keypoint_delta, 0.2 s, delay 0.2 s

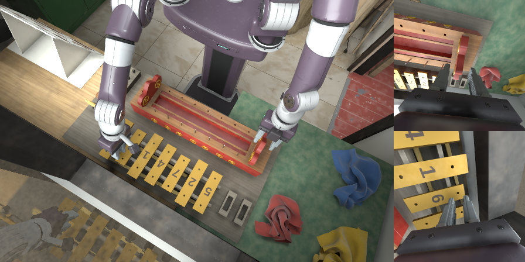R -232 780 212, -13 96 -23, -47 -27 -84, 21. L 259 712 236, -9 98 -18, 88 0 -48, 45. Base. Camera 1675, 4 93 35, 100 -5 0

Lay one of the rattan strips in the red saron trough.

R500500500 L502473495507507525497500502 B500500500
